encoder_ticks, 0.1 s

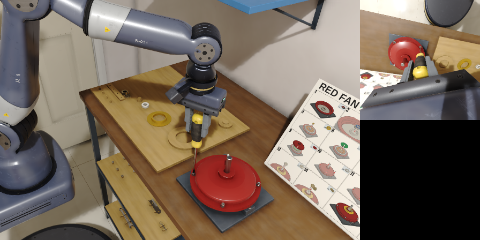R joints 37 29 73 1 79 116, 440 -280 218, 0 1 -100, -45 89 0, 31. Torso joints 498. Base. Camera 52 -738 715, 46 63 -62, 82 -57 3
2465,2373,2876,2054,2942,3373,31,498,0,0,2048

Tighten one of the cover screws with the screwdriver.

2465,2377,2867,2053,2951,3106,22,498,0,0,2048
